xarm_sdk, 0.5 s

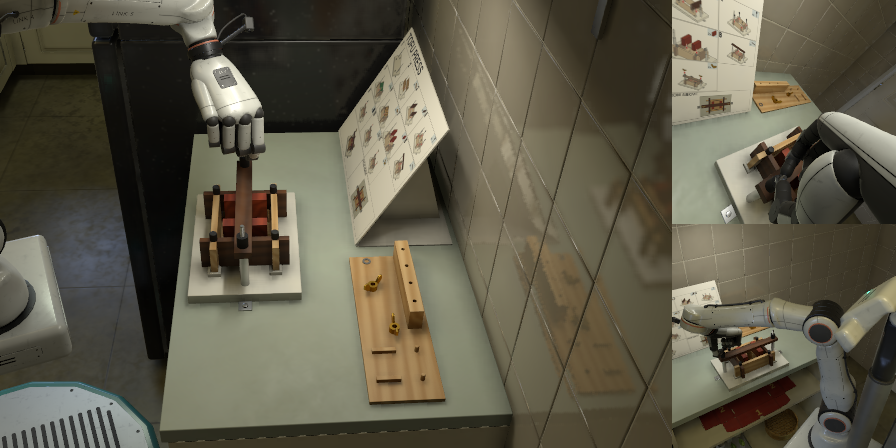R 570 39 134, 0 0 -100, 18 -98 0, 0, tips 24 53 154, 26 80 156, 9 62 96, -14 59 85, -31 57 77. Base. Camera 204 -1141 950, 34 70 -62, 91 -41 3
arm.set_servo_cartesian([569.5, 39.2, 134.3, 180.0, 0.2, 10.3])
arm.set_gripper_position(0)
arm.move_thumb(24.1, 52.7, 154.4)
arm.move_index(26.1, 80.1, 156.4)
arm.move_middle(9.5, 62.2, 95.7)
arm.move_ring(-14.0, 59.2, 85.2)
arm.move_little(-30.7, 57.4, 77.1)
base.move(0.0, 0.0, 0.0)

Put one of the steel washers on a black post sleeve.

arm.set_servo_cartesian([569.3, 39.6, 129.4, 180.0, 0.1, 10.3])
arm.set_gripper_position(3)
arm.move_thumb(25.0, 54.2, 153.4)
arm.move_index(26.2, 78.0, 155.6)
arm.move_middle(9.0, 62.5, 95.8)
arm.move_ring(-13.9, 59.3, 84.3)
arm.move_little(-30.4, 57.4, 76.1)
